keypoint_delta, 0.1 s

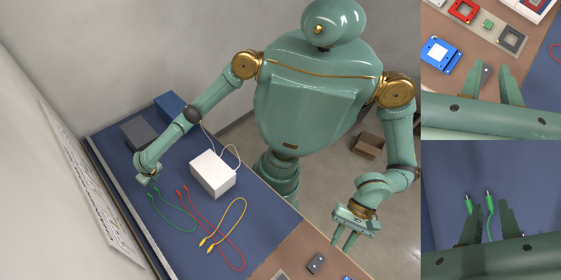R -299 908 504, -13 99 12, 59 -2 81, 24. L 379 763 188, -33 76 -55, -86 0 51, 24. Base. Camera 1778, -3 77 63, 100 3 0

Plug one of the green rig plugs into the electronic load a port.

R501519496499499500500499499 L500500501 B500500500
